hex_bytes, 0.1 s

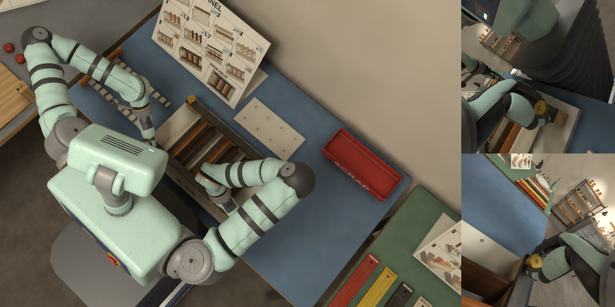R 76 1395 271, 0 100 0, 60 0 -80, 21, tips 12 23 104, 20 56 105, 5 56 105. L -196 1396 515, 0 100 0, -40 0 91, 21, tips 13 -23 104, 19 -56 105, 5 -56 105. Base. Camera 2305, 5 95 32, 100 -5 0

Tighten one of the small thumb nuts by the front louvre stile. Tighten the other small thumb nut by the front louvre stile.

7FA7F68037F17FCAAEED47FD8247F47FF8017F38008008007FC7F28048037FEA9FED38017E9800800800800800800800800800800
